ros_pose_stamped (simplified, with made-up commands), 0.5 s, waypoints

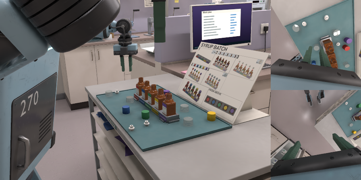R 425 -75 401, 0 0 -100, 0 100 0, 110. L 261 607 163, 1 0 -100, 100 -9 1, 26. Base. Camera 425 -631 457, -10 95 -31, 100 9 -5
right_pose: {position: {x: 0.4252, y: -0.0748, z: 0.4008}, orientation: {x: 0.000, y: -1.000, z: 0.000, w: 0.000}}
right_gripper: {position: 0.1100}
left_pose: {position: {x: 0.2607, y: 0.6067, z: 0.1634}, orientation: {x: 0.739, y: 0.673, z: 0.002, w: 0.004}}
left_gripper: {position: 0.0257}
base: {forward: 0.0000, left: 0.0000, turn_left: 0.000}

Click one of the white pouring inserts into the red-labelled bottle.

right_pose: {position: {x: 0.4254, y: -0.0748, z: 0.4005}, orientation: {x: 0.000, y: -1.000, z: 0.000, w: 0.000}}
left_pose: {position: {x: 0.1921, y: 0.6775, z: 0.1058}, orientation: {x: 0.839, y: 0.544, z: 0.003, w: 0.002}}
